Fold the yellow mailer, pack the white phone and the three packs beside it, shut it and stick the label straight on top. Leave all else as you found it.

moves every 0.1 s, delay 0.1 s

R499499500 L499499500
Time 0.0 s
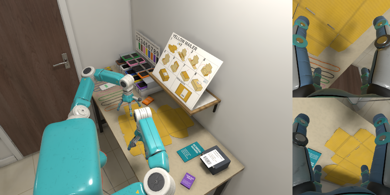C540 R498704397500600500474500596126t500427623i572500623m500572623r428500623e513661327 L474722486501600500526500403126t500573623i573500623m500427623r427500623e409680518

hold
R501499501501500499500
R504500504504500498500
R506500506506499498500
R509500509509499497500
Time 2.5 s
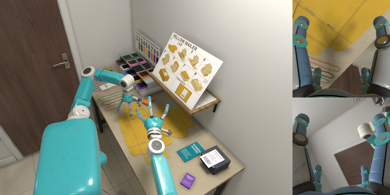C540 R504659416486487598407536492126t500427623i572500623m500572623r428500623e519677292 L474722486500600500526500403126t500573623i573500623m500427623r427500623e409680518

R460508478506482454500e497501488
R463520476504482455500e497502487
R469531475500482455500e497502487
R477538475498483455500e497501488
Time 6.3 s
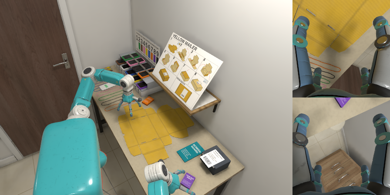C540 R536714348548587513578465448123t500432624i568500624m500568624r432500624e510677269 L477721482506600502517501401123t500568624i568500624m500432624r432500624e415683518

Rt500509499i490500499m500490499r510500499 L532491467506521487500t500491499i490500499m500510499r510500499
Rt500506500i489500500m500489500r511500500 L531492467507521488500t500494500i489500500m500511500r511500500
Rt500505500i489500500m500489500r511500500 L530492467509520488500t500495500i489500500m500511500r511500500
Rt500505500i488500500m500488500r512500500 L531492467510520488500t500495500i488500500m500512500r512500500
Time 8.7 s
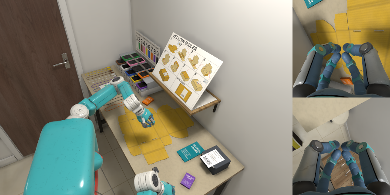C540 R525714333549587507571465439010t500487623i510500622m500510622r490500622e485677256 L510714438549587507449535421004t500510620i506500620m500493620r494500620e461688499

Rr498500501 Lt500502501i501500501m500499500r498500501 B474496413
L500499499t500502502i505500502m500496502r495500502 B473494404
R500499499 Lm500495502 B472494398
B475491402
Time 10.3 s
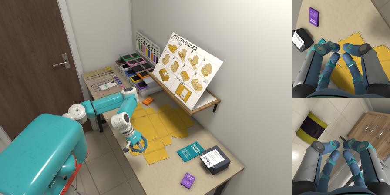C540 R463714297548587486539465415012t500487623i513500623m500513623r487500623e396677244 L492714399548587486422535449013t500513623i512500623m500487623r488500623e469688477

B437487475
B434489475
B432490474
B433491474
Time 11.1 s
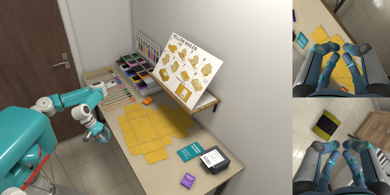C540 R413714311548587486539465415012t500487623i513500623m500513623r487500623e347677258 L442714413548587486422535449013t500513623i512500623m500487623r488500623e419688491

B469495473
B481495473
B492495475
R501500499500499500500 B501495490
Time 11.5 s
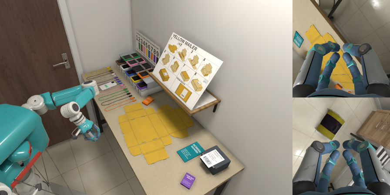C540 R400714312548587485537465414012t500487623i513500623m500513623r487500623e335677259 L432714413548587485420535451013t500513623i512500623m500487623r488500623e415688490

L501499501 B508495511
R501499501 B513495531
R500498501 L499499502 B518495550
R500498501 B522497565
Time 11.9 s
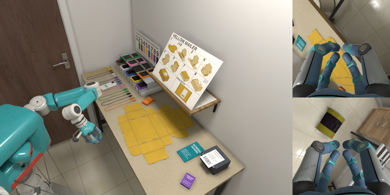C540 R405714311548587486538465415012t500487623i513500623m500513623r487500623e344677258 L437714413548587485421535450013t500513623i512500623m500487623r488500623e417688492

R502499501 B527499578
L501499501 B531501587
L500499501 B534503591
R500499501 B536506590
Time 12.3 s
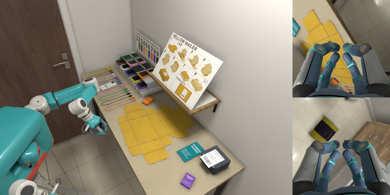C540 R431714326550587495553465423012t500487623i513500623m500513623r487500623e383677263 L442714431550587494431535437013t500513623i512500623m500487623r488500623e407688506

B539510585
L500499501 B541513578
B541514567
B539516556
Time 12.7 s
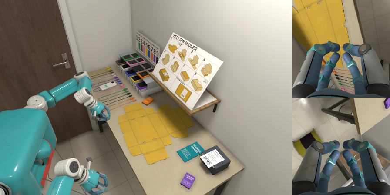C540 R462714357549587509573465442012t500487623i513500623m500513623r487500623e435677283 L443714461549587509452535419013t500513623i512500623m500487623r488500623e388688523

B536518549
R499499500 L500499500 B533520547
B529522542
B525524533
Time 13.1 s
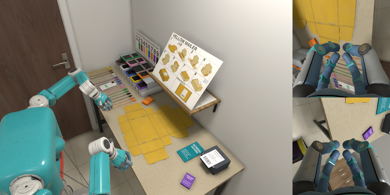C540 R483714385546587519584465458012t500487623i513500623m500513623r487500623e471677306 L442714483546587519470535411013t500513623i512500623m500487623r488500623e376688531

B520526523
L500499500 B515527515
L499498499 B510529505
R498498498 B505530494
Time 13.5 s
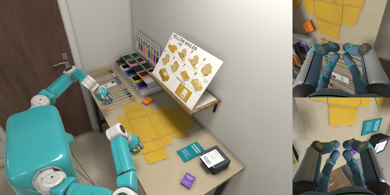C540 R493714404543587525588465469012t500487623i513500623m500513623r487500623e488677321 L440714496543587525482535408013t500513623i512500623m500487623r488500623e369688535

hold
hold
L499498498
hold
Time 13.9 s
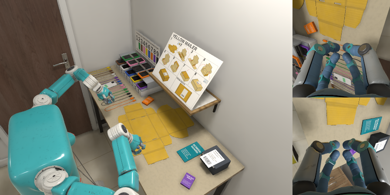C540 R493714400544587523587465466012t500487623i513500623m500513623r487500623e485677317 L444714494544587523479535409013t500513623i512500623m500487623r488500623e375688535

hold
hold
hold
hold
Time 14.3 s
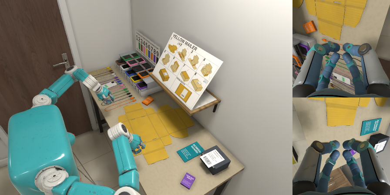C540 R493714401544587524588465467012t500487623i513500623m500513623r487500623e486677318 L442714495544587524480535409013t500513623i512500623m500487623r488500623e373688535

hold
R513508509500501500500 L517508511500501500500 B500500500
R525517518500502500500 L534517522500502500500
R531522522500503500500 L541522527500503500500
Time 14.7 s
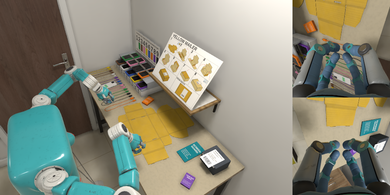C540 R497716404544587524587465467012t500487623i513500623m500513623r487500623e488680322 L447716498544587524479535409013t500513623i512500623m500487623r488500623e374691535

R532521521500504500500 L541521526500504499500
R530520520500503500500 L539520525500503499500
R530521521501503499500 L541520526500503499500
R531521521501503499500 L541521526500503499500
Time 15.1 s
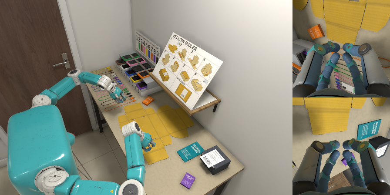C540 R510726413545587521586465463012t500487623i513500623m500513623r487500623e490686330 L465726509545587521475535410013t500513623i512500623m500487623r488500623e380697533

R531521521500503500500 L541521526500503499500
R530520521500503500500 L541520527500503499500
R530520521500503499500 L541519527500503499500
R530521521501503499500 L541520526500503499500
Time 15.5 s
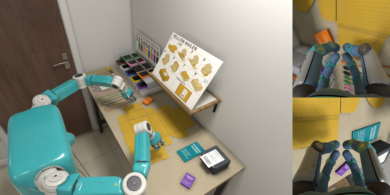C540 R524736422546587519584465458012t500487623i513500623m500513623r487500623e491692341 L483736521545587519471535411013t500513623i512500623m500487623r488500623e389701527

R528519520501503499500 L539518524501503499500
R517511512 L524510515501502499500
hold
hold
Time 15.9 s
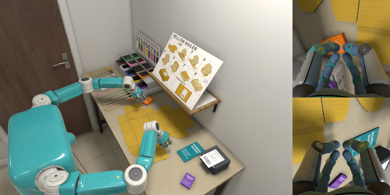C540 R534743429547587518582465456012t500487623i513500623m500513623r487500623e490695349 L495743529546587518468535412013t500513623i512500623m500487623r488500623e397702520

hold
hold
hold
hold
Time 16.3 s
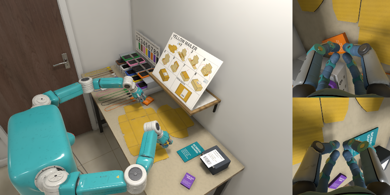C540 R534743429547586518582464456012t500487623i513500623m500513623r487500623e490695349 L495743529546587518468535412013t500513623i512500623m500487623r488500623e397702520

L499497498
hold
hold
hold
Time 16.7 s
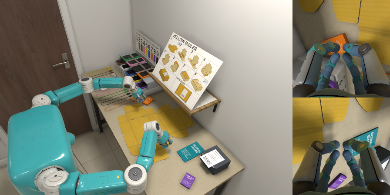C540 R533743429547586518582464456012t500487623i513500623m500513623r487500623e490695349 L495743528546587518468535412013t500513623i512500623m500487623r488500623e397702520

R503511500 L504510498
R507523500 L509522496
R507528501 L509528495
R506525500 L507525496
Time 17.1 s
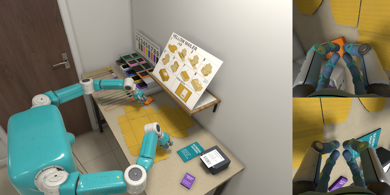C540 R536749429547586518582465456012t500487623i513500623m500513623r487500623e490700350 L498749527546587518468535412013t500513623i512500623m500487623r488500623e400705517

R502521500 L503521497
R500517500 L501517498
R500509499500500500500 L500509499
Rt500499500
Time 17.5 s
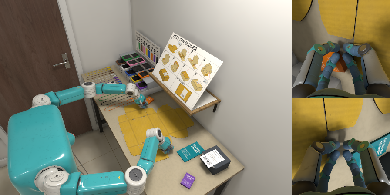C540 R537757430547586518582464456011t500488623i513500623m500513623r487500623e489703351 L500757526547587518468535412011t500511623i512500623m500487623r488500623e401709515

L499502501
Lt500502501
Rt500497501 L498502501t500503501r499500501
R497502498 L496502500
R494502497t500497502r498500501 L493501499
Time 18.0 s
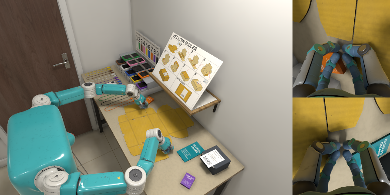C540 R537758430547586518582464456010t500489622i513500623m500513623r488500623e489703351 L499757526547586518468535412011t500511622i512500623m500487623r488500623e401709516

R489502495t500496502 L486501495t500504502r498500501
R485501493499499501500 L480501492500499501500t500505502r497500501
R482501492499498500500r496500501 L475502490500498501500
R481502491500497500500t500494503r496500502 L472502488500497501500t500505502r496500501
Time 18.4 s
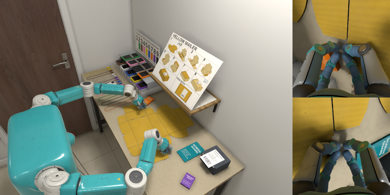C540 R532758428547586519583464457010t500489622i513500623m500513623r489500622e490703347 L494757524547586519469536412011t500511622i512500623m500487623r489500622e395710521

R481502490500497501500r495500502 L470502486499497501500t500505503r496500502e478507515
R480502490500497501500t500494503 L469502486499497501500t500506503e478508513
R480502491499497501500t500494503r495500502 L469502486500497501500r496500502
R480503491499497501500 L470503487500497501500r495500502
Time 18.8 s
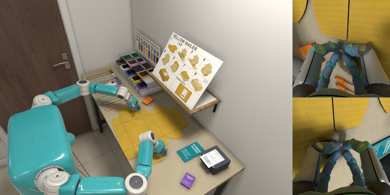C540 R525757425546586521585464460011t500488623i513500623m500513623r488500622e490702341 L483757519546586520473535410011t500512623i512500623m500487623r488500623e386711527

R480503490499497501500r495500502 L470503487500497501500t500506503
R480503490499497501500t500493502 L469503486500497502500t500507503
R480503490499497500500 L469503486499497502500r495500502
R480503490499497500500 L469504486499497501500
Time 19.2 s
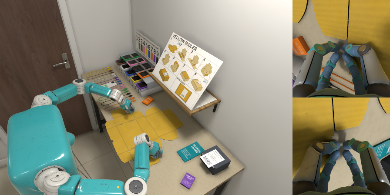C540 R518757421545586523586464464011t500488623i513500623m500513623r488500623e490702336 L471757513546586523477536410011t500512623i512500623m500487623r488500623e378712531

R480503490500497501500t500493503 L470504487500497501500
R481503490500497501500r495500502 L471504487500497502500t500508503
R481503490 L475504488r495500502
R483503491r495500502 L479504490
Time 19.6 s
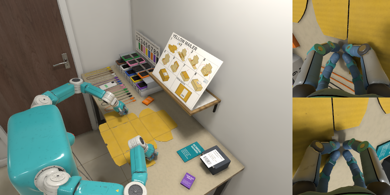C540 R510757418545586525588464467012t500487623i513500623m500513623r487500623e490702332 L460757508545586524481536409011t500512623i512500623m500487623r488500623e373712533

R489503493t500493503r495500502 L487504494t500509503
Lr494500502
Rr495500502
hold
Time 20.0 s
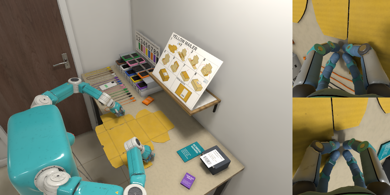C540 R507757416544586525588464467012t500487623i513500623m500513623r487500623e490702331 L456757506545586524481536409012t500512622i512500623m500487623r488500623e371712534

R499501499 L495501498
R508489501499500502500r495500502 L490487489t500510503
R517476503501501504500t500494503r495500502 L485473479500501501500t500509503
R519473505506506509500t500500501r501500500 L486473474500504500500t500502501r501500500
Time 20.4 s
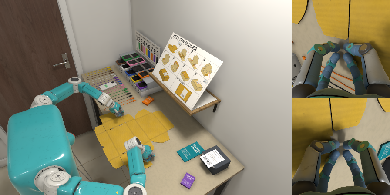C540 R509755417543587525588466468017t500482625i513500623m500513623r484500624e490699331 L454754503544587524480535408019t500519625i512500623m500487623r483500624e372710534

R515482505510511516500t500505498r503500499 L489485474500507499500t500494499r504500499
R512491505513514522500r504500498 L492495475500510499500t500493498
R511496505515515525500t500504498 L495499475500511499500t500494498r503500499
R510497505515516525500 L495500474500511499500
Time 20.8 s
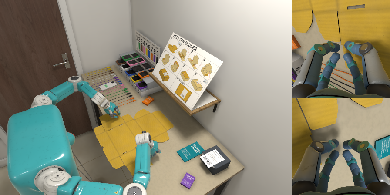C540 R515749419524591533586496450013t500486624i513500623m500513623r486500624e490700329 L450748492547586519470536411015t500515624i512500623m500487623r486500624e373709534

R510496505515516525500r501500500 L494501474500511499500
R509497505515516525500 L494501475500511499500
R509498504515517525500 L495501475500512499500
R509498504515516525500 L495501475500512498500
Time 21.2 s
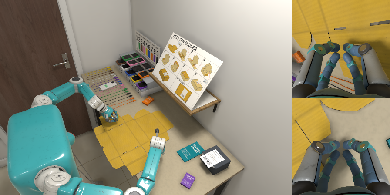C540 R519748422500587550565538435012t500487623i513500623m500513623r487500623e489706329 L448749481551585511457536417013t500513623i512500623m500487623r487500623e375711532

R510497504515516525500 L495501474500511498500
R509498504515516526500 L494501474500511499500
R508499505515516525500 L495501475500511499500
R509499504515517525500 L495501475500512499500
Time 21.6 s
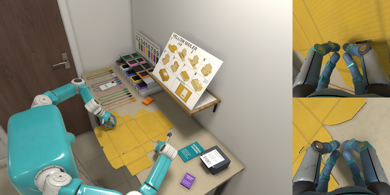C540 R523747425484570570528571435012t500487623i513500623m500513623r487500623e487714329 L446750470554584502444538426013t500513623i512500623m500487623r487500623e379713530

R508498504515517525500 L494501475500512499500
R508498504516516525500 L494501475500511499500
R508499505516516525500 L495501475500511499500
R508499505515516526500 L495501475500512499500
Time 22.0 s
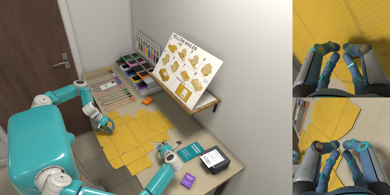C540 R526746427481545587483586452012t500487623i513500623m500513623r487500623e484723329 L444751459555583493433539436013t500513623i512500623m500487623r487500623e383715528

R507499505515516525500 L495501475500511498500
R506499505514516523500 L495502476500510498500
R506500505513514521500 L495504478500510499500
R504501505509509514500 L497508486500507500500
